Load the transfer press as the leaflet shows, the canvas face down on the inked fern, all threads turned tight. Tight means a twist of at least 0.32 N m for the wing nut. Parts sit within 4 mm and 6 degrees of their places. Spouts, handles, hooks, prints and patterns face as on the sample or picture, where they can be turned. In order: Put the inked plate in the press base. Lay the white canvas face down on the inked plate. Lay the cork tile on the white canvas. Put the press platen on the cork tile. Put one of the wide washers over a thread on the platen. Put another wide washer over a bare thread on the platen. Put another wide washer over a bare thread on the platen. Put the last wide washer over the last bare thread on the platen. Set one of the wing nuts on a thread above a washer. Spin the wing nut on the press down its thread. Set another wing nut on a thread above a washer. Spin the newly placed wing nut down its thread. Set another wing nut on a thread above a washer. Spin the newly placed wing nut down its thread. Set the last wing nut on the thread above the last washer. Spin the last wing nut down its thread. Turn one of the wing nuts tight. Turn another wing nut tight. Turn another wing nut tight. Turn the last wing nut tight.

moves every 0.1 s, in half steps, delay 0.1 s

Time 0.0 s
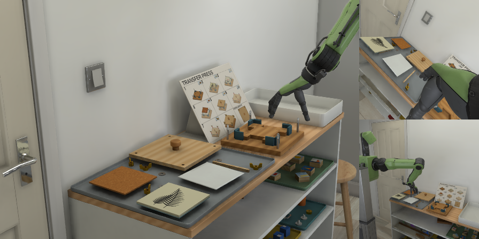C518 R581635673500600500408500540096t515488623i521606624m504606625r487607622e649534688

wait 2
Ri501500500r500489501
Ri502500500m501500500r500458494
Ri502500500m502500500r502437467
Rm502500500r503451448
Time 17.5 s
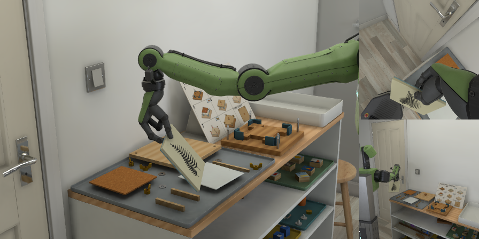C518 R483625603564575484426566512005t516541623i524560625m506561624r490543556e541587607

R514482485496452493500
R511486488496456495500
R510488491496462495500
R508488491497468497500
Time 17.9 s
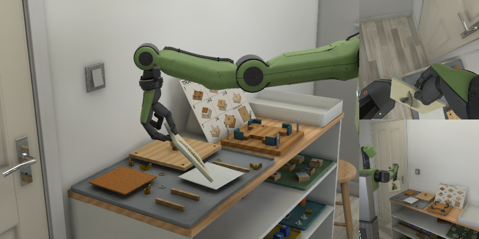C518 R486621602570571506430570484005t516541623i524560625m506561624r490543556e540580605

R506492492497476499500
R504496492497484499500
R503498495499492498500
hold
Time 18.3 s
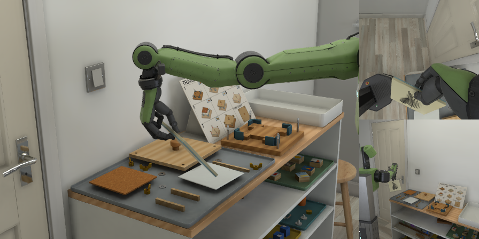C518 R487621601569571512433570476005t516541623i524560625m506561624r490543556e540579604

R500498500500500500500
hold
hold
hold
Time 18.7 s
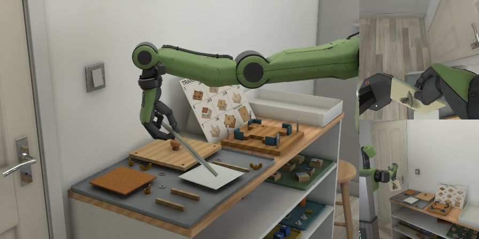C518 R487621601569571512433570476005t516541623i524560625m506561624r490543556e540579604

hold
R503500501
hold
R501500502
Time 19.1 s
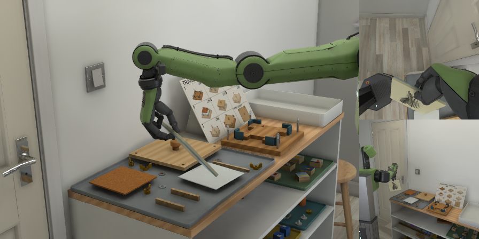C518 R487621601569571512433570476005t516541623i524560625m506561624r490543556e540580604

hold
hold
hold
B500500498
B500500493
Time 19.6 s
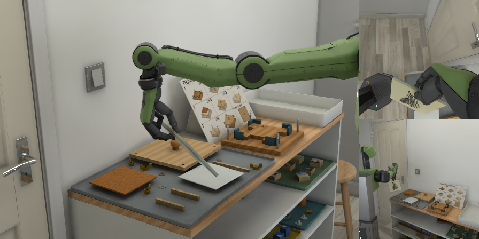C518 R487621601569571512433570476005t516541623i524560625m506561624r490543556e540579604

Rt507530483 B500500484
B500500475
R503498503 B500500466
B500500459
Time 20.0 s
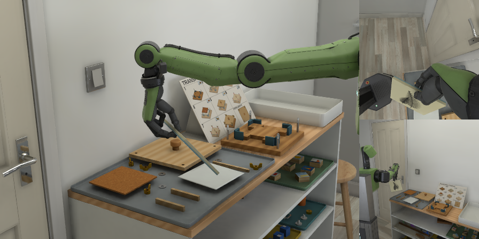C518 R489621608570571509432570479005t517541623i524560625m506561624r490543556e543579610

B500500452
B500500445
R503498501 B500500439
B500500433
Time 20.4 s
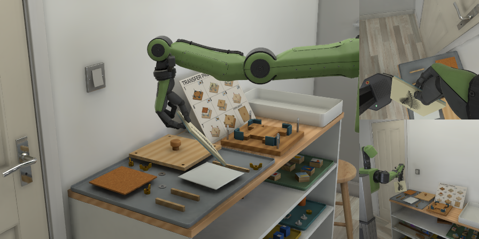C518 R498621629570571498429570490005t517541623i524560625m506561624r490543556e553580624

B500500428
B500500424
B500500421
R500498500 B500500418
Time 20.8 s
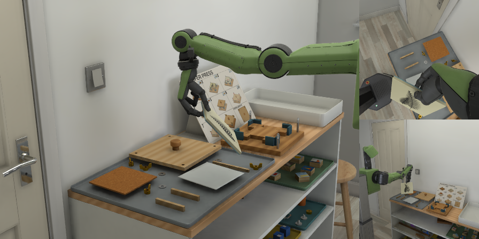C518 R517621657568571483429570505005t517541623i524560625m506561624r490543556e569580639

B500500416
B500500415
B500500415
B500500416
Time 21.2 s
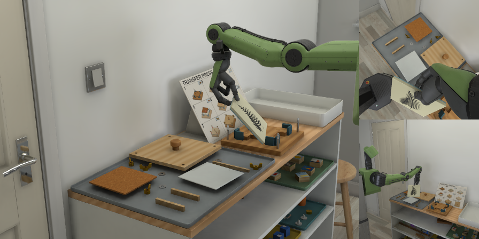C518 R544621682562571467432570522005t517541623i524560625m506561624r490543556e591580653

B500500417
Rt505529484i497483493m499488494 B500500419
B500500423
B500500427
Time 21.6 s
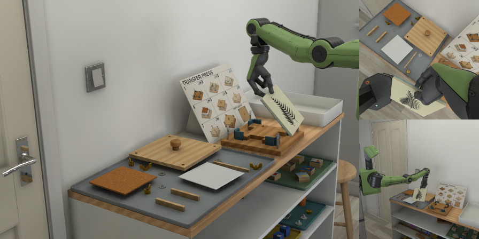C518 R577621700552571453439570538005t517541623i524560625m506560624r490543556e614580660

B500500433
B500500438
R497498499 B500500445
B500500451
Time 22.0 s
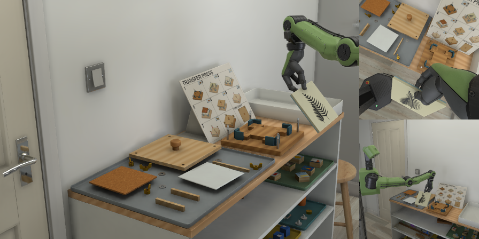C518 R605621708542571443448570549004t516541623i523560625m506560624r490543556e633580661

R497498499 B500500458
B500500466
B500500475
B500500483
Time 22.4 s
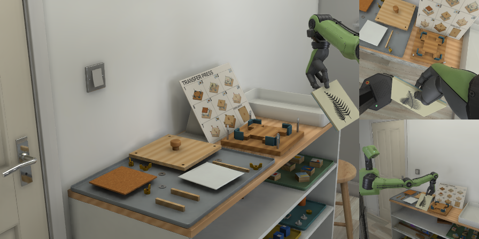C518 R622621710535571439454570555004t516541623i523560625m506560624r490543556e644580661

R496498499 B500500491
B504500497
B513500500
R499500503 B526500501
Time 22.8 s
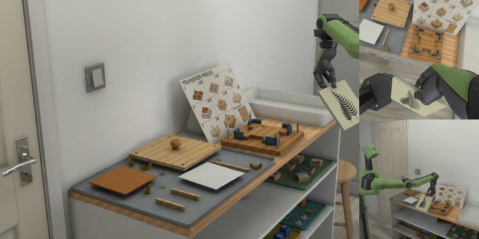C518 R625620710534571438455570556004t516541623i523560625m506560624r490543556e645580662

B538500501
B549500500
B557500500
B562500500
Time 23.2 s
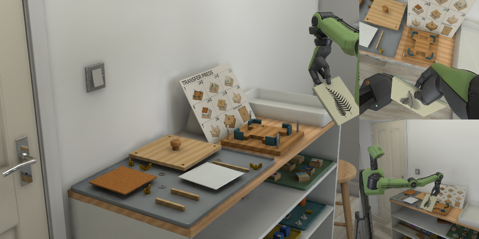C518 R624621728534571438455570556004t516541623i523560625m506560624r490543556e643579682

B565500500
B565500500
Rt504530484m500489495 B562500500
B555500500
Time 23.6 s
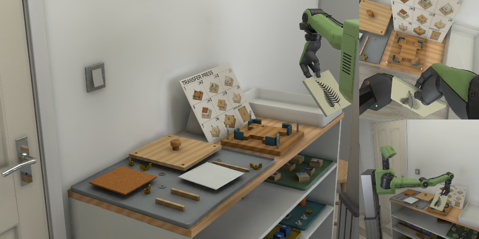C518 R621621755534571438455570556004t516541623i523560625m506560624r490543556e641579709

B547500500
B537500500
B525500500
B511500500
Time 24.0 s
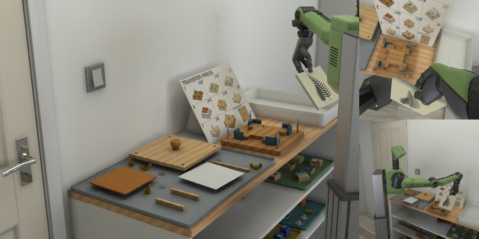C518 R619621775534571438455570556005t516541623i523560625m507561624r490543556e639579725

B502500506
B499500520
B499500539
R494500502 B500500554
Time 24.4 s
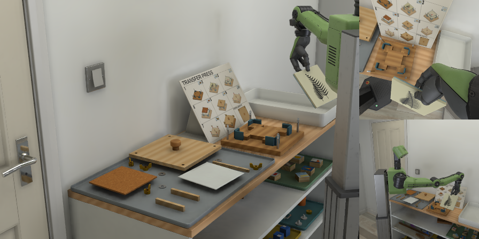C518 R614620774536571440453570554005t516541623i523560625m507561624r490543556e634580726

R491502505499498498500 B500500564
B500500569
R499496496 B500500569
R503496495500500500500 B500500563
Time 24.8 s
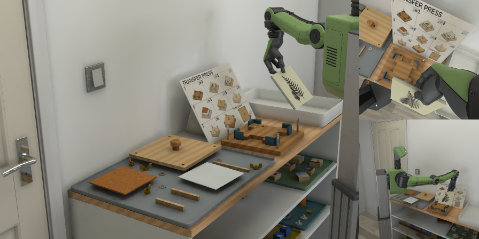C518 R585621770547571448444570544005t516541623i523560625m507561624r490543556e613578726

B500500553
B500500539
B500500523
R504498501
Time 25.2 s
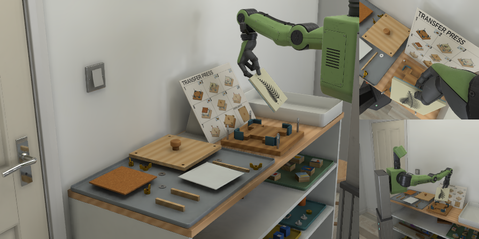C518 R564621762554571455438570535005t516541623i523560625m507561624r490543556e601578723

R506498500
hold
hold
hold
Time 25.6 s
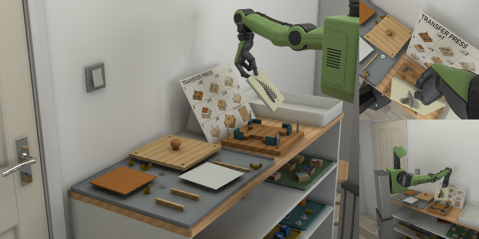C518 R564621762554571455438570535005t516541623i523560625m507561624r490543556e601579723

hold
hold
hold
R501518497499508498500
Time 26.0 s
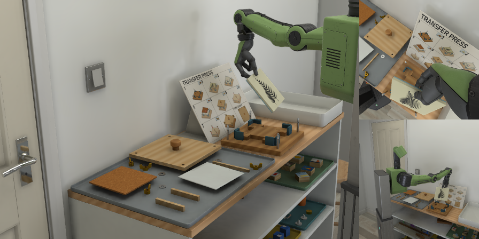C518 R564621762554571455438570535005t516541623i523560625m507561624r490543556e601579723

R503538495497514499500
R506556494497518497500
R508562491494518495500
R507556489494512495500
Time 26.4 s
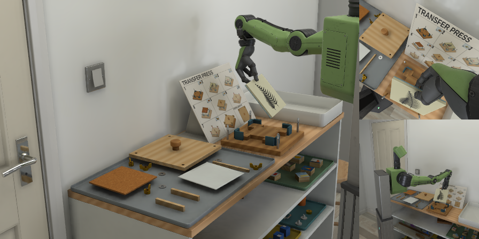C518 R565630761551569449443572540005t516541623i523560625m507561624r490543556e602586723

R505542490497508497500
R503522495
hold
R502498499500500500500
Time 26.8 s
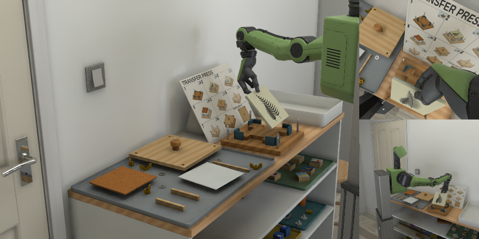C518 R566637759549567444446573541005t516541623i523560625m507561624r490543556e603590722

Rt506530483
hold
hold
hold
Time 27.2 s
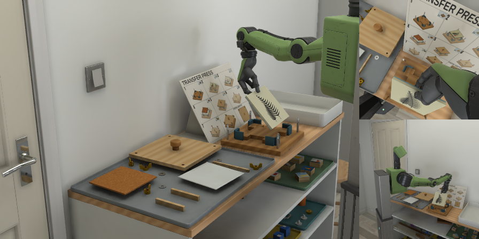C518 R566637759549567444446573541005t516541623i523560625m507561624r490543556e603590722

hold
hold
hold
R499514496501496502500
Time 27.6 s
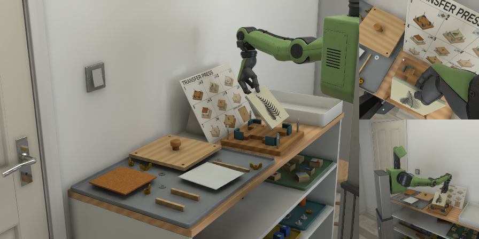C518 R566637759549567445446573541005t516541623i523560625m507561624r490543556e603590722

R499528496501492504500
R499532496501494504500
R499526498501498504500
R501524497
